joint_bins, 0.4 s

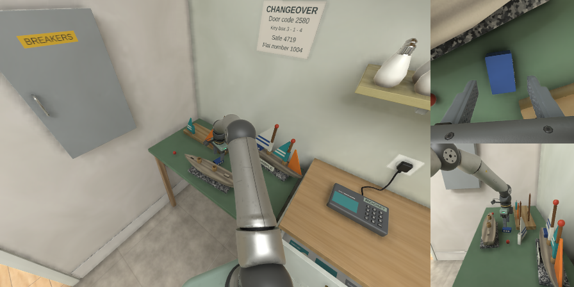R joints 15 63 7 64 -7 52 65, 698 -130 865, 2 1 -100, 96 29 3, 60. Torso joints 587. Head -19 41. Camera 12 123 1607, 71 -24 -66, -32 -95 0

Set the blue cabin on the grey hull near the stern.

127 133 128 124 126 129 121 139 128 128 128
